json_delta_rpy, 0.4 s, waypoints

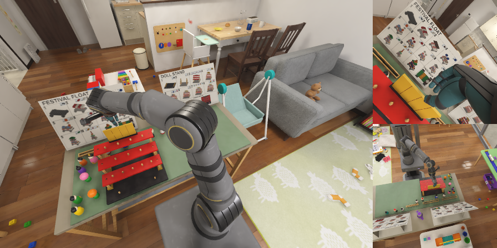R 529 234 269, -1 -1 -100, 100 5 -1, 16, tips 12 25 104, 18 54 105, 3 54 105. Base. Camera 11 126 728, 60 -28 -74, -42 -91 0

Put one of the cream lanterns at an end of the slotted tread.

{"arm": {"position": {"x": 0.3, "y": 0.2, "z": 2.0}, "rotation": {"roll": 0.0, "pitch": 0.1, "yaw": 0.0}, "grip": 0.35, "thumb": {"thumb_x": 0.0, "thumb_y": -15.0, "thumb_z": 2.0}, "index": {"index_x": -2.0, "index_y": 16.0, "index_z": 2.0}, "middle": {"middle_x": 1.0, "middle_y": -13.0, "middle_z": -12.0}}, "base": {"forward": 0.0, "left": 0.1, "turn_left": 0.0}}
